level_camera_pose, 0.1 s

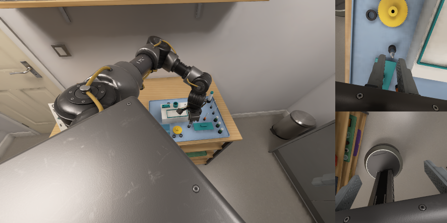R 408 341 -12, 0 100 0, 62 0 -78, 110. L 140 639 397, 0 100 0, -9 0 100, 21. Base. Head 52 54. Camera 734, 0 81 59, 100 0 0
R602585247500600500562500422110 L535660349500600500491500600021 B500500500 E500500

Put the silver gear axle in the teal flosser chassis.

L535662350500600500490500600021 E499500
